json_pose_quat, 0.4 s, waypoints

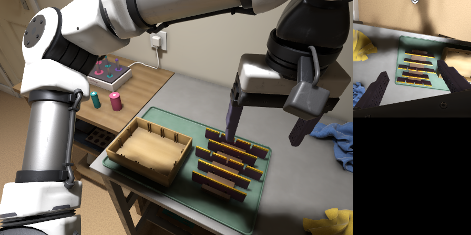R 492 -250 327, 0 0 -100, -10 99 0, 88. Camera 253 -158 575, 70 12 -70, 18 -98 1
{"arm": {"position": [0.492, -0.250, 0.327], "rotation": [0.000, 0.052, -0.999, 0.000], "gripper": 0.088}}

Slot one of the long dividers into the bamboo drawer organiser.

{"arm": {"position": [0.550, -0.245, 0.282], "rotation": [0.001, 0.204, -0.979, 0.004], "gripper": 0.039}}
